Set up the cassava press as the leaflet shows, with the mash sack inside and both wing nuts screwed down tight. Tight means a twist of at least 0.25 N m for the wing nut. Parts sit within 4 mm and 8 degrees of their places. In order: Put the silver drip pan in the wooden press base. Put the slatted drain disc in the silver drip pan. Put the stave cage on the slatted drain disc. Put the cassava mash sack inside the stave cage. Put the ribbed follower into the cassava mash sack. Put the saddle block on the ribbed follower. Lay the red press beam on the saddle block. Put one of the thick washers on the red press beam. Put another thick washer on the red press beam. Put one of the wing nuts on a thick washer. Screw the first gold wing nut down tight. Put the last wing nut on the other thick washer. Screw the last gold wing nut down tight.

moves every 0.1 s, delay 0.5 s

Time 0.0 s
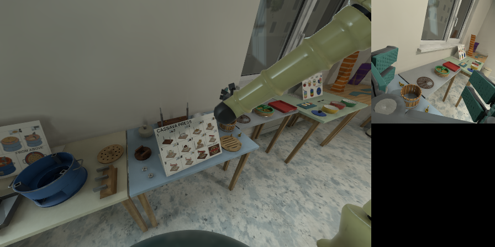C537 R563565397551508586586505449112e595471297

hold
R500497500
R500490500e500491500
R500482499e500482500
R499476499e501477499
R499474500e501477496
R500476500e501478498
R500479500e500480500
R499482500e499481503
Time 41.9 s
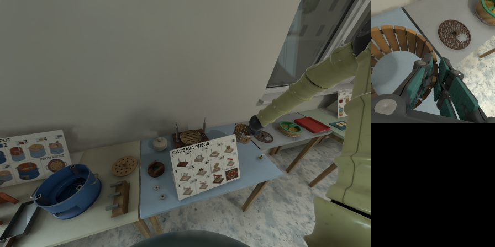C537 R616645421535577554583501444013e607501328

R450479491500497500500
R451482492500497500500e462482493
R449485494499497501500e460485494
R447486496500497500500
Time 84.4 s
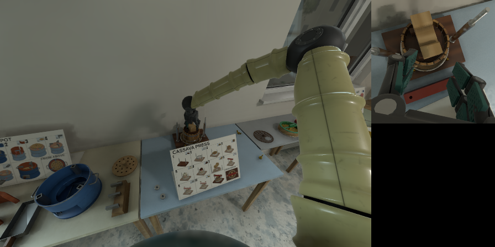C537 R507632424510592537595502469063e582511347

R501521484502518498500
R501521486502519498500
R501523487501519498500
R501523487501519497500
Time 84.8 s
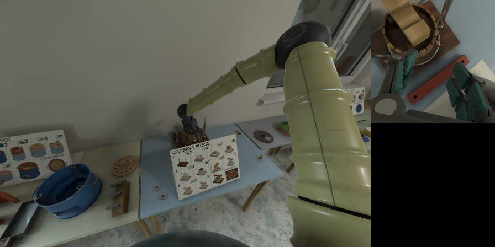C537 R508640414523591535580502440063e573510348

R501524488501518497500
R500522489501517498500
R500520491501515498500
R501512495500509499500
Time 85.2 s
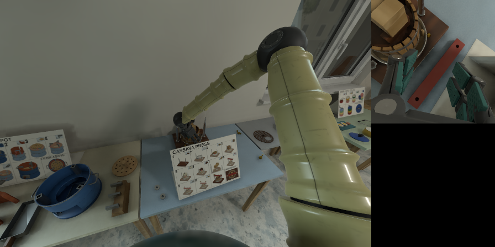C537 R509650407535589529560502420063e563513352

R500504498
R500499499500501500500
hold
hold
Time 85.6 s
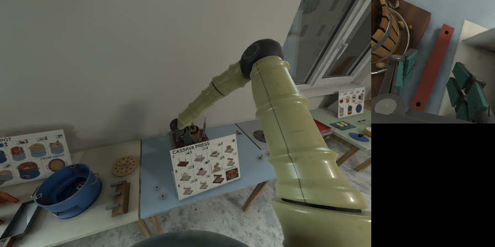C537 R509660401545588519535502406063e554520356

R506513502
R514525503
R517532504
R516530504
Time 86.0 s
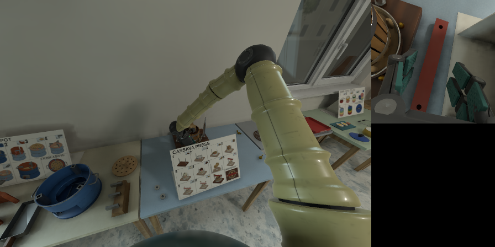C537 R509663400547587515527501404063e552523357

R513526502
R511520502
R508515502
R506510502
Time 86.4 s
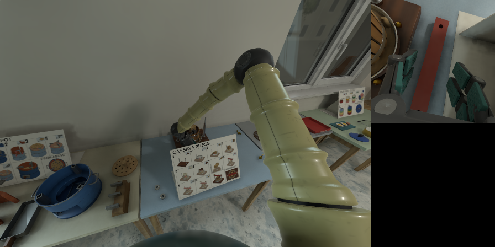C537 R512669401547587514527501404063e552526359

R503505500
hold
hold
R500500500
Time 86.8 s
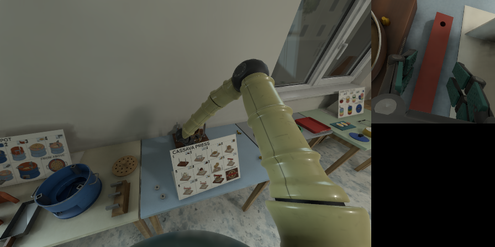C537 R518681402547587514527501404063e553534362

R500500500500500500460
R500500500500500500460
R500500500500500500460
R500500499500500500461
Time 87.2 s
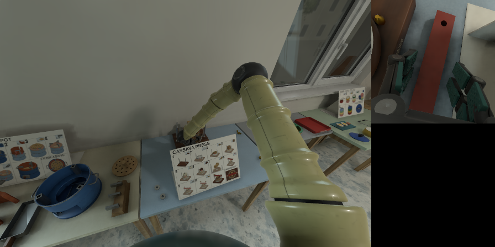C537 R520683403547587514527501404063e554536363

R500499499
R500492500
R500484500
R499477500
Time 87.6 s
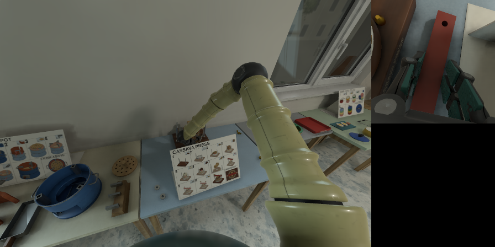C537 R520683403547587515527502404039e554536363

R499473500
R500473500
R500476500
R499486500
hold
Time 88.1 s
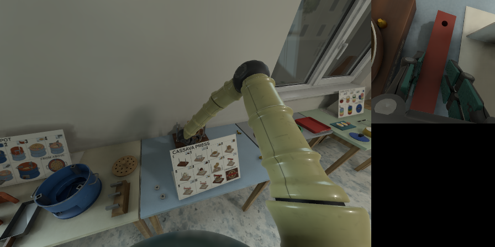C537 R520680403547587515527502404039e555533362

hold
R500500500
R500497501
R498485509
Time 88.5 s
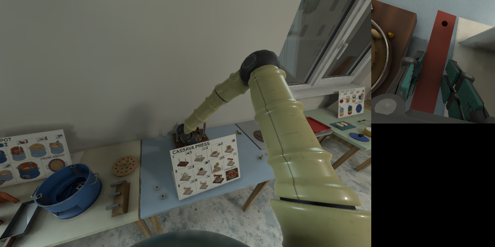C537 R520669403547587515527502404039e558525358

R495471518
R495460521
R495454520
R495452519
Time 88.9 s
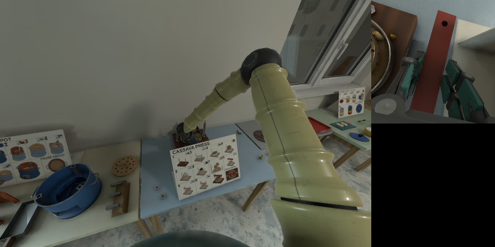C537 R520668403547587515527501404039e558525358

R496453519
R495453521
R494454524500500499500
R493459528
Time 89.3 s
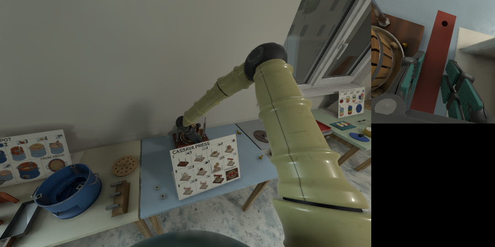C537 R518658409547587515527502404039e560520356

R491466532
R491476533
R492485532
R492492529500500500500
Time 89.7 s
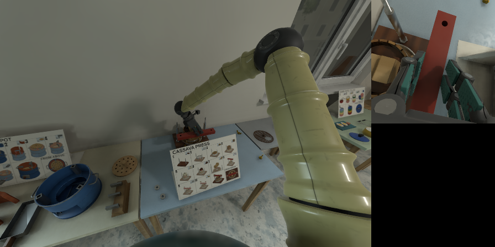C537 R517639417547587515527502404039e562512351

R492497525
R494501519
R496501515
R498501508
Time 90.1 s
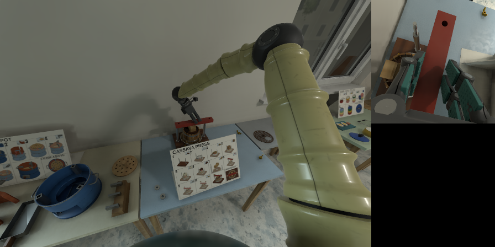C537 R513623429547587514528501404039e559511351

hold
hold
hold
hold
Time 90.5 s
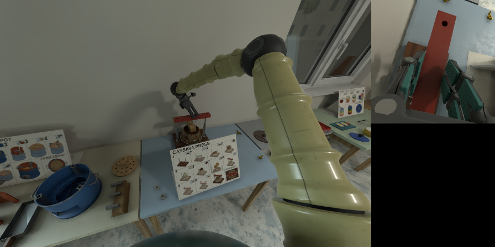C537 R510620442547587514527500404039e554517354

hold
R498503498
R497506497
R498505497
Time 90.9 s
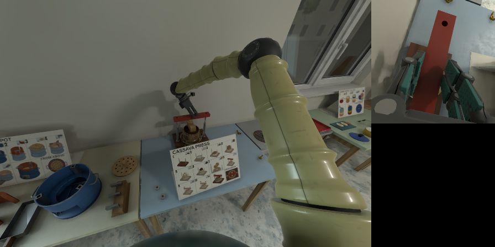C537 R510621445547587514528501404039e553518355

R499501499
hold
hold
R500503499
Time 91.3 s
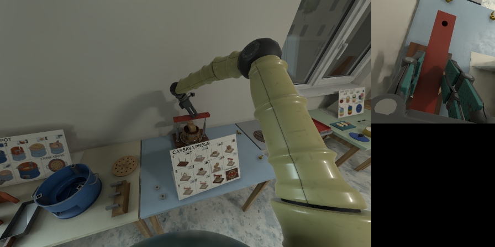C537 R509622444547587514527501404039e553519355

R500506499
R500507500
R499506500
hold
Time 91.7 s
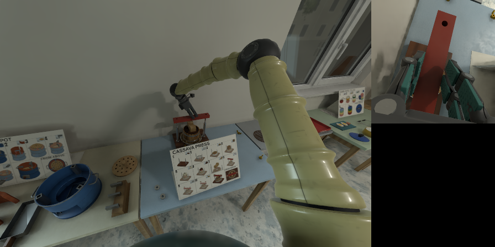C537 R509623444547587514527501404039e552519355

hold
R500499500
R500493500
R499492500
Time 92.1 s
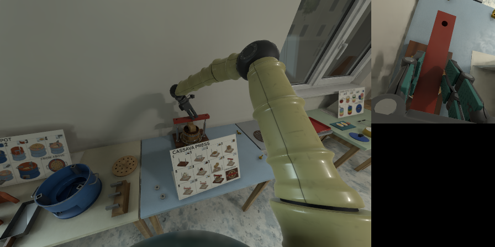C537 R509624444547587514527501404039e552520356

R499495500
R499501501
R500506501
R500508500
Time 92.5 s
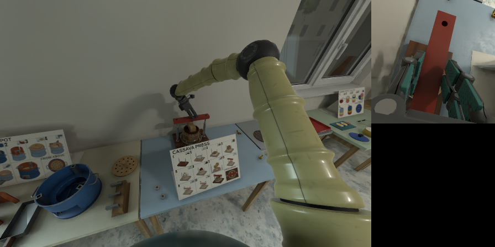C537 R509624444547587514527501404039e552520356

R500506499
hold
R499500499
hold
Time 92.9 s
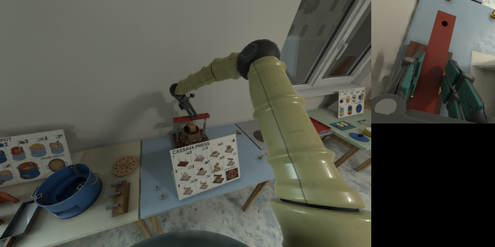C537 R509623444547587514527501404039e552519356

hold
R500507499
R500515499
R500518500
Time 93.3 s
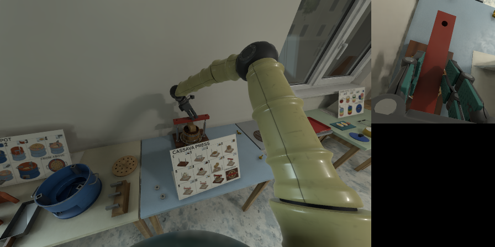C537 R509626444547587515528501404039e552521356

R500516500
R500513499
R500511499
R500509499
R500507499
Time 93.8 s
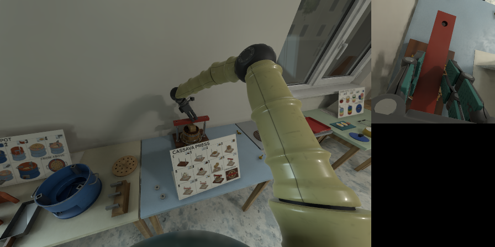C537 R509630444547587515528501404039e552522357

hold
R500500499
hold
hold
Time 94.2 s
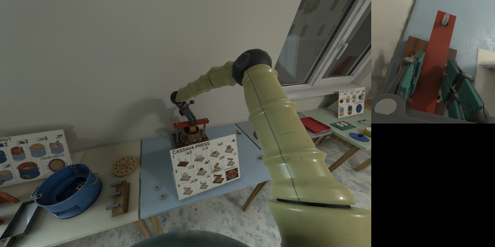C537 R509636444547587515528501404039e551526359

R500500499500500500515
hold
R500500500
hold
R498494500
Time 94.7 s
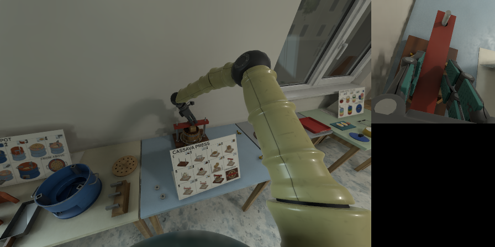C537 R509637444547587515528501404039e551526359

R496482499
R494472498
R491469497
R491476498
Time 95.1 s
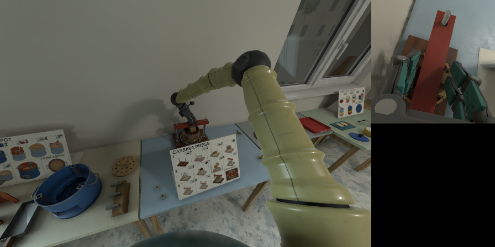C537 R509637444547587515528501404054e551526359

R495488499
R498498500
R500501500
hold
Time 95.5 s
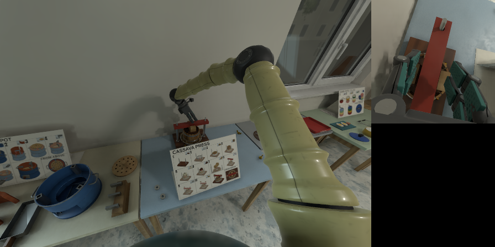C537 R507629444547587515528501404054e551523357

R489499499500497500500
R471497499500492499500
R456498495501488499500
R448501489501486499500
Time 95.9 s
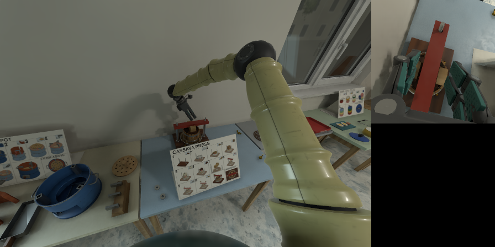C537 R505624443547587515528501404054e550520356

R448505482501485499500
R452508476501485499500
R456511470500485500500
R459514466500485500500
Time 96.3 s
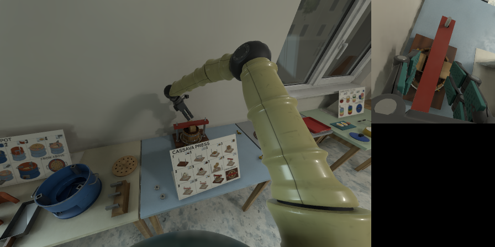C537 R499624443546587517533501406054e546520356

R463516463501485500500
R466517461501485500500
R469518458501485499500
R472519456500485499500
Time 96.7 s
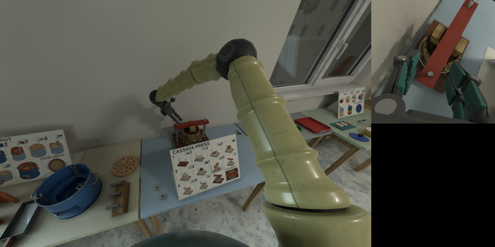C537 R475627434542586530555502417054e535519354

R476520455500485500500
R479521454501485500500
R481521453501485500500
R483521452500485500500
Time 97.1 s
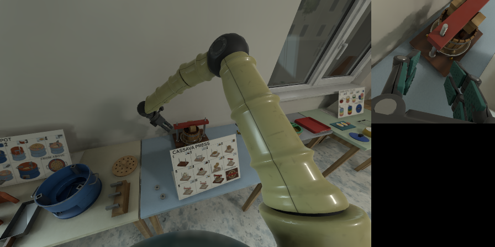C537 R460634417535585540573502431054e527516351

R486522451500485500500
R489523450500485500500
R493522451501485500500
R496522451501485500500
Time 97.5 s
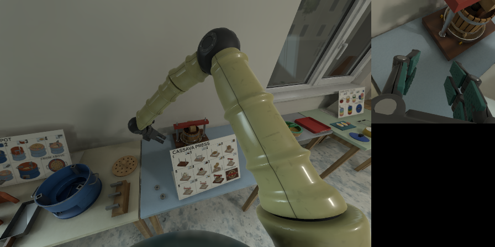C537 R449643397526583549586502450054e519513347

R499522449500485500500e492511503
R503522449500485500500e503522515
R507522450501485500500e510532523
R512520451501485500500e509531521
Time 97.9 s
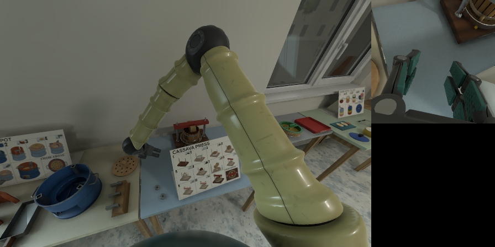C537 R444653375514583554596503471054e511512344

R516519452501485500500e511534521
R520516456501486500500e509529517
R523514462500488500500
R523511470500489500500e512523513
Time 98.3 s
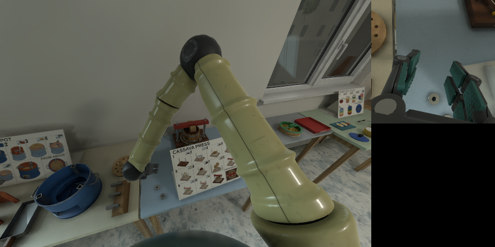C537 R445663353502582558600502494054e507517345

R521508476500491500500e519527516
R520506482500493500500
R515504489500495500500
R506501494
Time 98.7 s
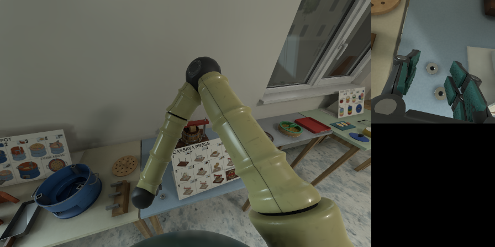C537 R453670333489580558599502515054e511530354

R501500498
hold
hold
hold
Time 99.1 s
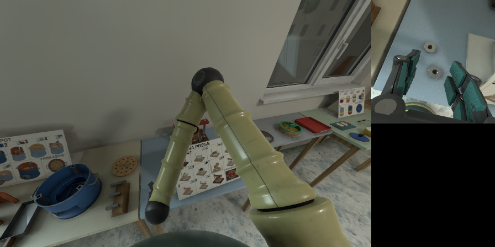C537 R462674324482580557596502528054e516539358

R501511508
R502522515
R501525516
R499521514e500514504
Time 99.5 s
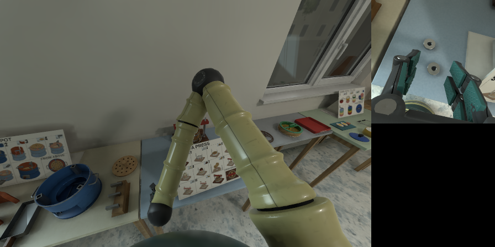C537 R463674323481580557596502529054e517540359

R499515510
R498510506
R499505504
hold
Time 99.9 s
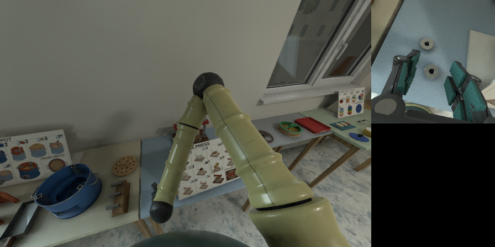C537 R463680327482580557596502529054e518543360

hold
hold
R500500500500500500460
R500500500500500500460
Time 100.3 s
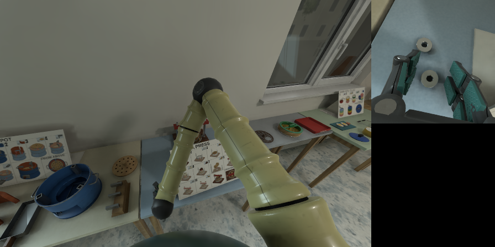C537 R462686332481580557596502529054e518549362

R500500500500500500460
R500500499500500500466
hold
hold
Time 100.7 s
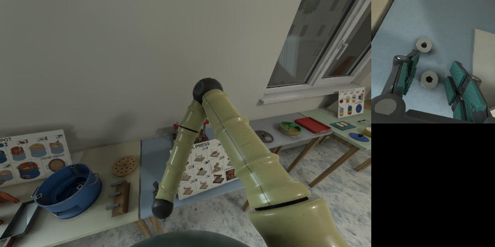C537 R462686332481580557596502529054e518549362

R500496500
R500489501
R500481501
R500476500e506476494
R499475499e505474493
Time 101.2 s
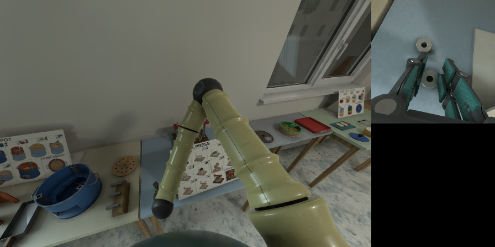C537 R462686332481580557596502529028e518549362

R499475500e507474493
R500481501
R500491500
R500498500
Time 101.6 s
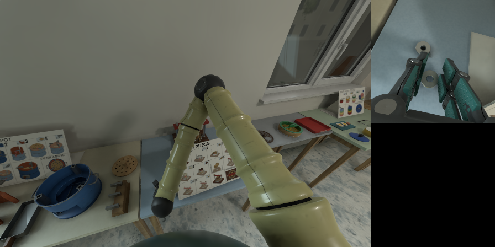C537 R463682332481580557596502529028e520545361

hold
hold
R491494514500501500500
R482488529
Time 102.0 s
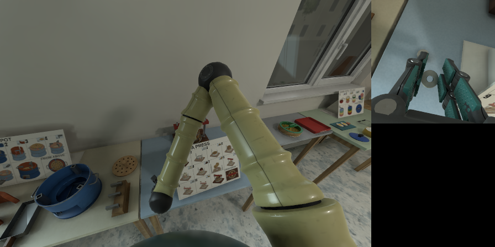C537 R462672332481580557596502529028e523534359

R479482538500501500500e510476492
R482477541500502500500
R487474543500502500500
R490472544
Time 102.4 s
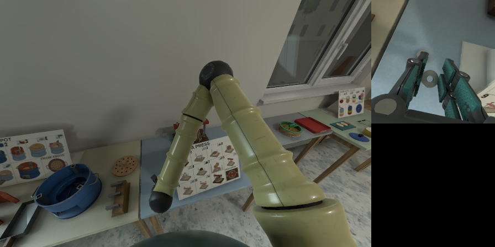C537 R463671332481580557596502529028e523534359

R493472544501501500500
R496471543501502500500e515476489
R498471543500502500500e515476488
R500471543500502500500
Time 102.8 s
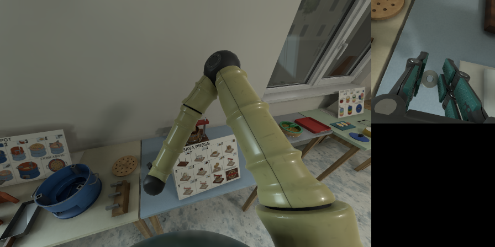C537 R454664347483580557596502526028e527525356

R503471543500502500500
R505471544500502500500
R506473543500502500500
R508473543
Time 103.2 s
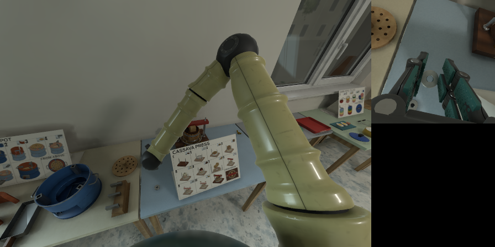C537 R451652366484580558597502524028e535514351

R511474545501502500500
R514476545
R516478545500502500500
R518481543500502499500
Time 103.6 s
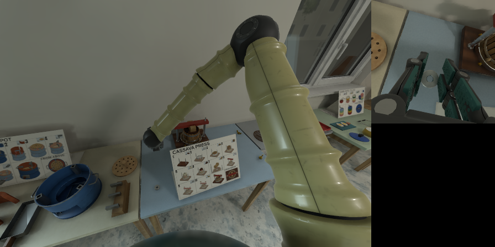C537 R452639385485580558598502521028e543506347

R522485543
R524489541501502500500
R526496536
R525501530500502500500
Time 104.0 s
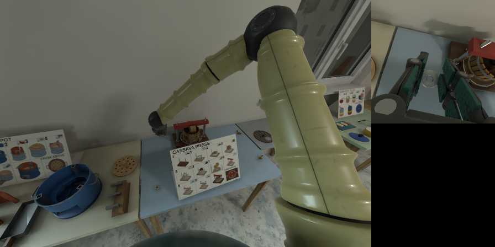C537 R456628405487580558598502519028e550503345

R522505523
R519506517
R515507512
R512507508
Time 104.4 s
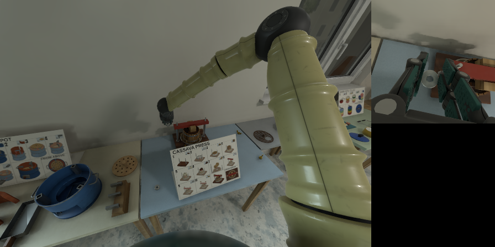C537 R464621422488580559598502517028e558504346

R506504504500501500500
hold
R499499499
hold
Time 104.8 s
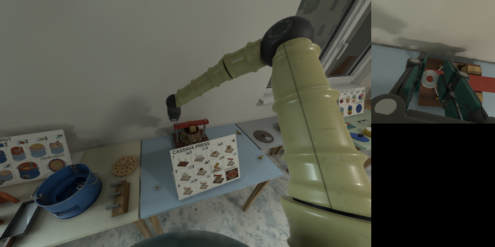C537 R475622435489580559599502515028e564508348

hold
R501502500
R502504500
R501506499501500500500
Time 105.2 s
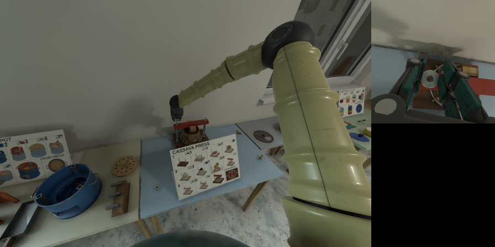C537 R478624437490580559599502514028e565509349

R500507499
R500507499
R500507500
hold
